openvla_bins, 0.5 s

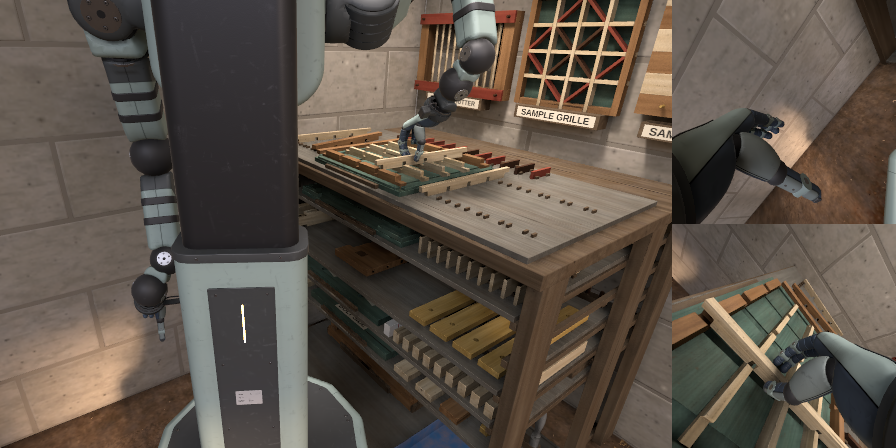R 186 -169 1036, -3 92 40, -56 -35 75, 21, tips 12 23 105, 20 56 105, 5 56 105, -8 34 55. L -442 251 1047, -6 89 46, 50 42 -76, 81, tips 13 10 103, 18 -89 104, 3 -89 105, -11 -90 102. Base. Camera 1150, 3 -92 -40

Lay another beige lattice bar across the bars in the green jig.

106 131 112 112 119 149 67 128 128 128 128 128 128 128 128 128 128 128 128 128 128 128 128 128 128 255 128 128 128 128 128 128 128 128 128 128 128 128 128 128 128
